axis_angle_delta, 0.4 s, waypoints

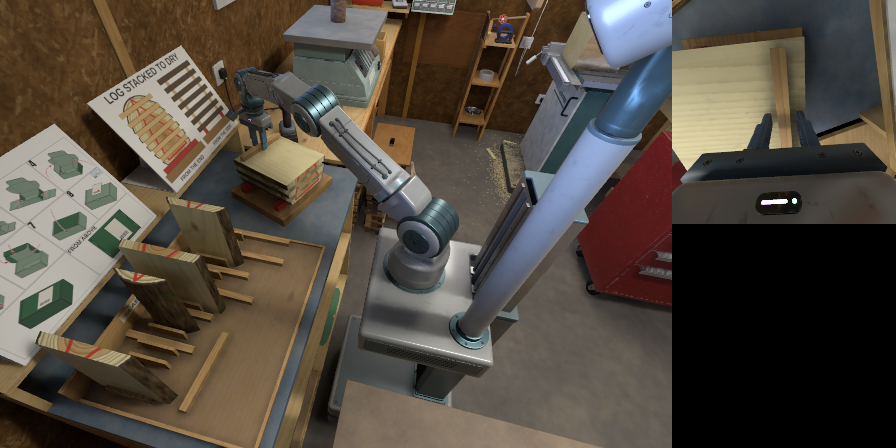R 645 -361 183, 0 1 -100, 93 -36 -1, 34. Base. Camera 160 547 844, 14 -67 -73, -97 -23 2

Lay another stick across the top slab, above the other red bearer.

position: -0.2 0.9 3.3; rotation: -0.07 -0.10 0.99 4.0; gripper: 3.8
base: 0.0 0.0 0.0
